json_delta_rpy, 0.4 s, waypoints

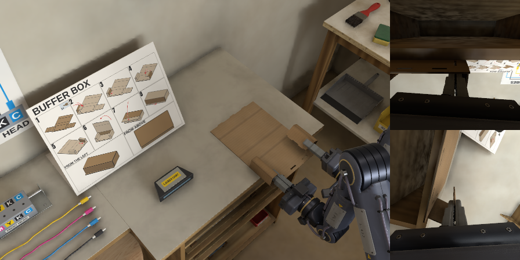R 526 -72 46, 100 1 0, 0 40 92, 2. L 525 83 25, 100 1 0, -1 100 8, 2. Base. Camera 212 695 1096, 45 -40 -80, -66 -75 2

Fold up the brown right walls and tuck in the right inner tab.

{"right": {"position": {"x": 0.2, "y": -3.3, "z": -13.6}, "rotation": {"roll": -41.4, "pitch": -0.6, "yaw": 0.1}, "grip": 0.00}, "left": {"position": {"x": -0.1, "y": 0.1, "z": -0.5}, "rotation": {"roll": -0.1, "pitch": 0.7, "yaw": -0.3}, "grip": 0.00}, "base": {"forward": 0.3, "left": 0.0, "turn_left": 0.0}}
